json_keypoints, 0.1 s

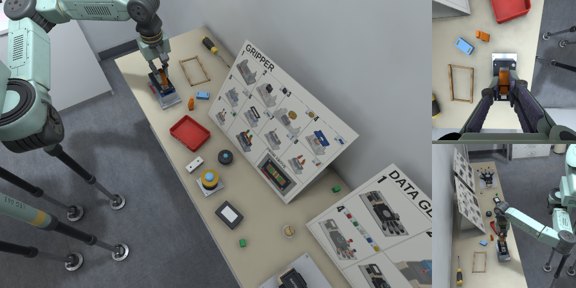R 563 217 129, 1 -1 -100, -95 -31 0, 17. Base. Camera 593 -457 784, 12 48 -87, 97 -23 0
{"arm": {"points": [561.8, 218.1, 249.0, 580.2, 222.9, 129.1, 544.9, 211.6, 129.0]}, "base": [0.0, 0.0, 0.000]}

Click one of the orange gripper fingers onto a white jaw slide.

{"arm": {"points": [562.0, 217.1, 243.0, 575.8, 221.5, 123.1, 549.3, 213.0, 123.0]}, "base": [0.0, -0.1, 0.000]}
